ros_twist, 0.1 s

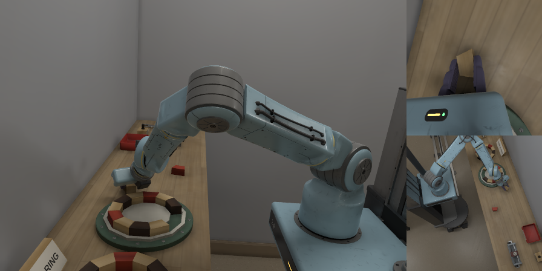R 596 -164 874, 36 -58 -73, -84 -54 0, 27. Camera 426 729 1315, -3 -96 -29, -100 1 8

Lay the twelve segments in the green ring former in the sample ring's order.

twist: {linear: {x: 0.001, y: -0.001, z: 0.068}, angular: {x: 0.00, y: 0.00, z: 0.00}}
gripper: {position: 0.018}
